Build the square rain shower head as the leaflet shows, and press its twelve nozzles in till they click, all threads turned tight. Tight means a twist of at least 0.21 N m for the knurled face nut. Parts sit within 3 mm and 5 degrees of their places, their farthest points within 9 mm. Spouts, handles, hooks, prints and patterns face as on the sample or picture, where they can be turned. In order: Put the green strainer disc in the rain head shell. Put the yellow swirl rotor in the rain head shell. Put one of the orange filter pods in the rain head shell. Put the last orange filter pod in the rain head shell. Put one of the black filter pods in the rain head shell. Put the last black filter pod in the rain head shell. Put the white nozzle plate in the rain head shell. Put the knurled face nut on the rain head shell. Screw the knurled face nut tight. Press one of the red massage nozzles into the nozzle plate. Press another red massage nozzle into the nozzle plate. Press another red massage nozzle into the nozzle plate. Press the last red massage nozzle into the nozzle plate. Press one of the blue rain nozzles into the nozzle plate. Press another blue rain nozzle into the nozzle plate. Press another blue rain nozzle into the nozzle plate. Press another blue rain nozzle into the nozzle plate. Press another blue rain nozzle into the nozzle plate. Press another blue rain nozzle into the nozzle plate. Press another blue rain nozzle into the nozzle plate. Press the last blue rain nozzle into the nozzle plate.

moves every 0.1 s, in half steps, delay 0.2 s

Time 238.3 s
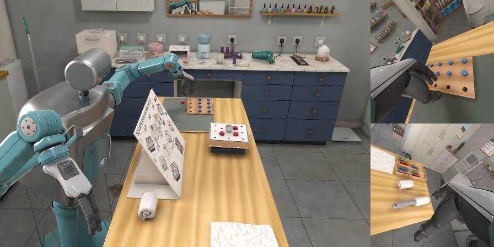C526 R440631393500600500570500428096t515488623i521606624m504606625e370632416 L505666681500600499426499433028t515475624i524432625m506432626e419640682

L482542557502466499500
L489542536500476500500
L494534517500486500500
L499522505e500508500
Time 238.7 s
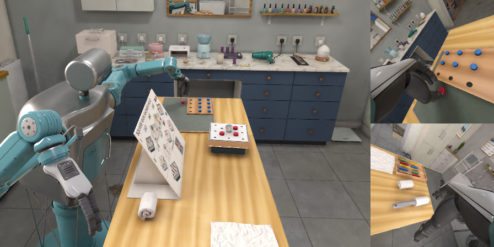C526 R440631393500600500570500428096t515488623i521606624m504606625e370632416 L499674696500600500446500416028t515475624i524432625m506432626e414639682

L500512500
hold
hold
L500500500
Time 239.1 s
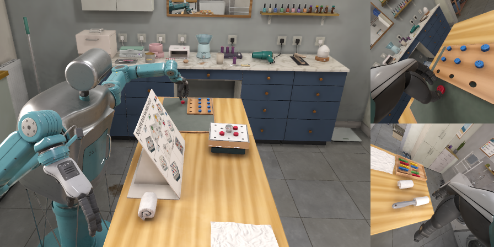C526 R440631393500600500570500428096t515488623i521606624m504606625e370632416 L499678697500600500450500414028t515475624i524432625m506432626e413640682

hold
L500502500
L500508500
L499516498
L499522498
L500524500t500498500i500503500m500504499
